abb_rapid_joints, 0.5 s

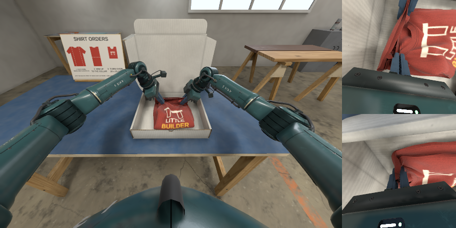R joints 72 20 -63 61 -99 71 -61, 638 -64 44, 23 48 -85, -96 -1 -26, 7. L joints 77 17 -67 58 -95 76 -56, 625 50 56, 15 -44 -89, -99 0 -16, 3. Torso joints 289. Base. Head 0 42. Camera 113 0 424, 74 0 -67, 0 -100 0
T_ROB_R: MoveAbsJ [72.4,20.0,-63.2,60.7,-98.8,71.2,-61.2], vmax, fine, tool0;
T_ROB_R: g_MoveTo 6.7;
T_ROB_L: MoveAbsJ [76.6,17.4,-67.0,58.2,-95.2,76.2,-56.0], vmax, fine, tool0;
T_ROB_L: g_MoveTo 2.7;
Set_torso [289.0];
Set_base [0.0,0.0,0.0];
Set_head [0.0,42.0];

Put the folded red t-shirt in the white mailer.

T_ROB_R: g_MoveTo 4.3;
T_ROB_L: MoveAbsJ [75.6,19.0,-66.9,59.5,-95.9,73.9,-57.3], vmax, fine, tool0;
T_ROB_L: g_MoveTo 0.3;
Set_base [-0.1,0.2,0.0];
